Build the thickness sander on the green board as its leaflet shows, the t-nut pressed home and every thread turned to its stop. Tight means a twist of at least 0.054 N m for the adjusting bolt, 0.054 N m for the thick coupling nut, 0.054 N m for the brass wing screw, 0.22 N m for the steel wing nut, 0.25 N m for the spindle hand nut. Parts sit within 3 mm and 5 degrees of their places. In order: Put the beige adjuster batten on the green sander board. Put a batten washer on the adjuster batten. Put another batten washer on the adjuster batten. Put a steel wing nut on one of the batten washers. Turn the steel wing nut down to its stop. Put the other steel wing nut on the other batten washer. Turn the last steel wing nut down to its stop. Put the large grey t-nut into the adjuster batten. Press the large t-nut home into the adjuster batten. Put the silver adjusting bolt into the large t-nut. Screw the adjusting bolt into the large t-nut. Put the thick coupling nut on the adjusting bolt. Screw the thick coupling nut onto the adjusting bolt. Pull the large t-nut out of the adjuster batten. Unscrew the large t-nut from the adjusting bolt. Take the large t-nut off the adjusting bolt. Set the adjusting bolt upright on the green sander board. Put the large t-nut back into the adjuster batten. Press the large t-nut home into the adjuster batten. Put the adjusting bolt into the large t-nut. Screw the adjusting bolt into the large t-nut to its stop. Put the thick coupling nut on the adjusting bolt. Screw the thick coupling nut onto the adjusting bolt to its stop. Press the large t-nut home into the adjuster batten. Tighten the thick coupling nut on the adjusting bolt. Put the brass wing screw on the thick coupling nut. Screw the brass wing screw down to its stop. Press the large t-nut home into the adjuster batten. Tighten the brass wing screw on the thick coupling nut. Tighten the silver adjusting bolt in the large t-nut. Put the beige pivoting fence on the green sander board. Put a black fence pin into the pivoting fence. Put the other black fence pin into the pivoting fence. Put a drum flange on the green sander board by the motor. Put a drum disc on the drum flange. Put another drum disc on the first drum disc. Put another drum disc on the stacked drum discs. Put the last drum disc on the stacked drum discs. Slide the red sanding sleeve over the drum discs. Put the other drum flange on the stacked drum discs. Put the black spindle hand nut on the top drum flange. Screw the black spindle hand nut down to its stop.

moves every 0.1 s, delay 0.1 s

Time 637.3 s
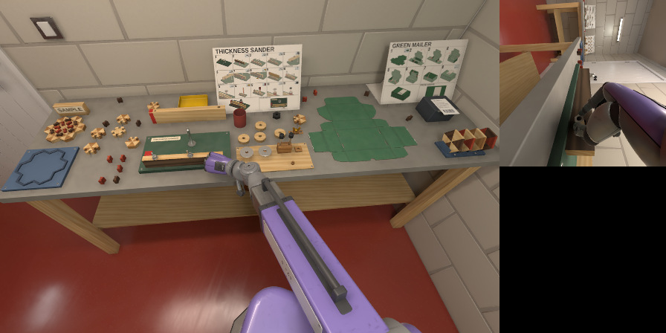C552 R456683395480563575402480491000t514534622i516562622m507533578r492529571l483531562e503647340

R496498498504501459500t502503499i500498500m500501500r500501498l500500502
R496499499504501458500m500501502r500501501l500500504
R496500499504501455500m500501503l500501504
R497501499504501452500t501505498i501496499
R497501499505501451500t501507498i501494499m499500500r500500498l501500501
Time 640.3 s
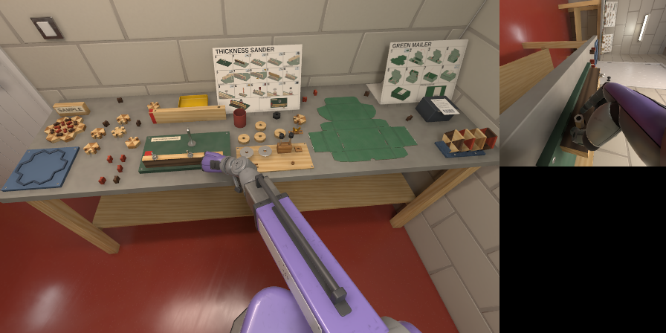C552 R456682395484564575402485492013t515524622i515571623m507534583r491530577l482532569e502645340

R506501502497500545500m499501503
R506501503497500542500
R505501502498501533500m500501501
R503501502499501518500
hold
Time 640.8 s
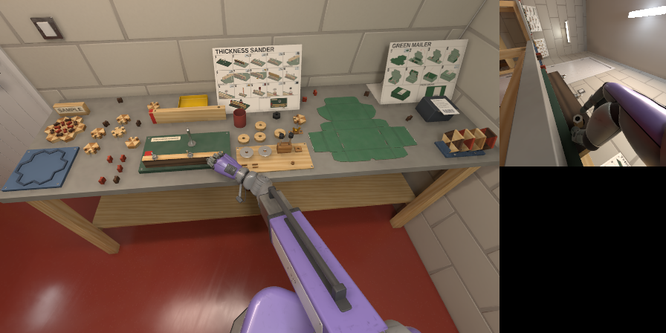C552 R457682396445543572434425495013t515525622i515571623m506536587r491532578l482533570e512669342

Rt500497500
hold
Rt500499501i500501500
Rt500503501i500497500
R500501501500500501500t500507501i500494500
Rt500503500i501491499
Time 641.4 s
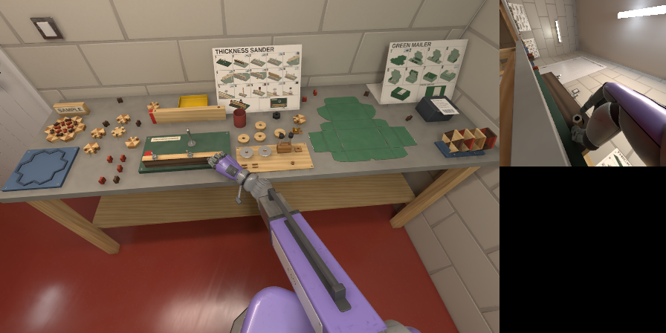C552 R457682396444540572438422496011t515527622i515570623m506536587r491532578l482533570e512671342

Rt499504500i500496500
Rt499504500i500498500
hold
Ri500498500
R500499500501499500500t499504499i501496500
